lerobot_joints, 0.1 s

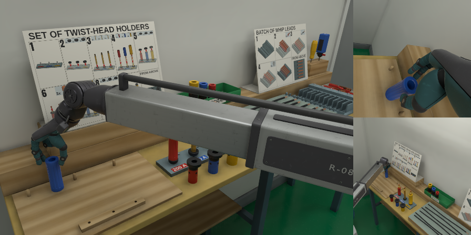R joints -19 91 313 13 -56 -21, 879 342 110, 0 0 -100, 80 60 0, 44, tips 15 19 122, 24 79 123, 6 75 123, -9 31 78, -18 32 70. Torso joints 594. Base. Camera 146 581 572, 64 -64 -43, -71 -71 1
{"j1.pos": -19.3, "j2.pos": 91.2, "j3.pos": 313.4, "j4.pos": 12.6, "j5.pos": -56.1, "j6.pos": -21.1, "grip.pos": 47, "thumb_x.pos": 14.8, "thumb_y.pos": 18.5, "thumb_z.pos": 122.2, "index_x.pos": 23.9, "index_y.pos": 79.5, "index_z.pos": 123.3, "middle_x.pos": 6.0, "middle_y.pos": 75.1, "middle_z.pos": 122.9, "ring_x.pos": -8.7, "ring_y.pos": 31.2, "ring_z.pos": 78.2, "little_x.pos": -18.1, "little_y.pos": 31.8, "little_z.pos": 70.2, "t1.pos": 594.2, "forward.pos": 0.0, "left.pos": 0.0, "turn_left.pos": 0.0}

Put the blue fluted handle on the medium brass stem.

{"j1.pos": -19.3, "j2.pos": 90.9, "j3.pos": 313.7, "j4.pos": 12.6, "j5.pos": -55.7, "j6.pos": -21.1, "grip.pos": 43, "thumb_x.pos": 14.6, "thumb_y.pos": 19.1, "thumb_z.pos": 122.1, "index_x.pos": 23.9, "index_y.pos": 79.0, "index_z.pos": 123.3, "middle_x.pos": 6.0, "middle_y.pos": 70.1, "middle_z.pos": 122.9, "ring_x.pos": -8.6, "ring_y.pos": 30.8, "ring_z.pos": 78.0, "little_x.pos": -17.4, "little_y.pos": 32.0, "little_z.pos": 69.7, "t1.pos": 594.3, "forward.pos": 0.0, "left.pos": -0.1, "turn_left.pos": 0.0}
